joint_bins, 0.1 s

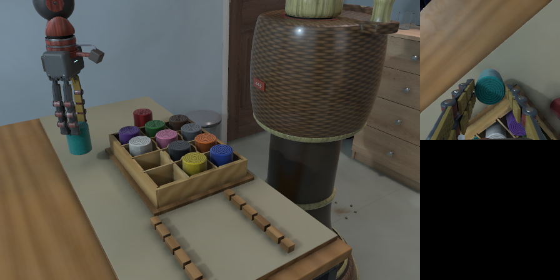R joints 0 45 32 61 0 41 30, 731 5 900, 1 0 -100, -50 -87 0, 54. Torso joints 366. Base. Camera 757 877 1257, -36 -81 -45, -91 41 0

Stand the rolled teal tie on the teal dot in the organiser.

124 118 131 137 128 126 132 96 128 128 128 128
